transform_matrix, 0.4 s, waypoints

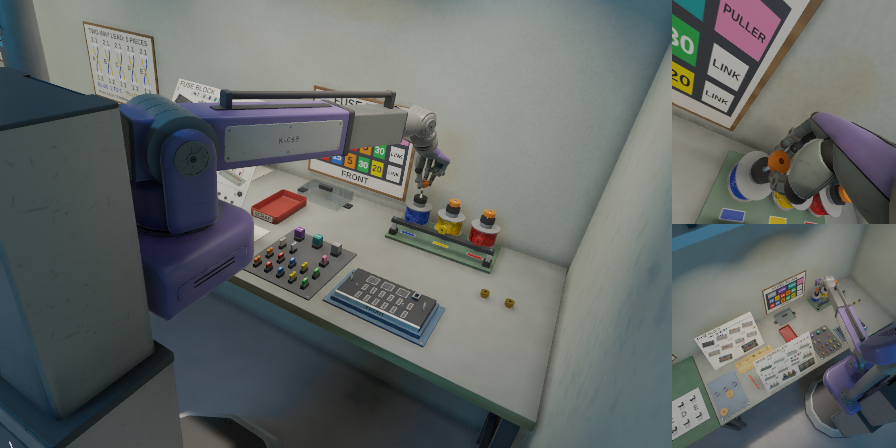R 765 -220 160, 0 0 -100, 97 -25 0, 23, tips 15 27 122, 24 66 123, 6 65 122, -8 29 64, -17 31 56. Base. Camera -396 -541 656, 77 40 -49, 50 -86 10
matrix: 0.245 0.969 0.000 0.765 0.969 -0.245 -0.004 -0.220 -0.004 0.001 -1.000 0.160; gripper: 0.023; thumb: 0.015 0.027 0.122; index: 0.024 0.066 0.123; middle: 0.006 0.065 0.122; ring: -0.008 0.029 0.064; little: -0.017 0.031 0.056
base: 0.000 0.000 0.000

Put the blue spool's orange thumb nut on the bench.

matrix: 0.115 0.993 0.000 0.763 0.993 -0.115 -0.005 -0.185 -0.005 0.001 -1.000 0.164; gripper: 0.008; thumb: 0.016 0.039 0.118; index: 0.023 0.058 0.121; middle: 0.006 0.060 0.121; ring: -0.008 0.029 0.062; little: -0.017 0.031 0.057
